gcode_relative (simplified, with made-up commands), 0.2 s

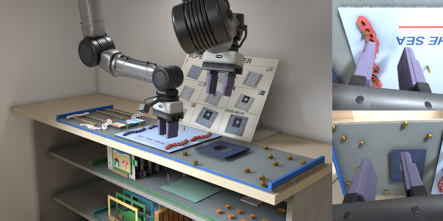R 106 -283 217, -26 -5 -97, -17 99 0, 36. L 125 -67 54, 0 0 -100, 16 99 0, 34. Base. Camera -747 -977 415, 67 71 -22, 72 -69 0

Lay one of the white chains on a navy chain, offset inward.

T2 G91 G1 X-3.7 Y49.6 Z2.9 A-0.1 B0.0 C-0.7 S33.9
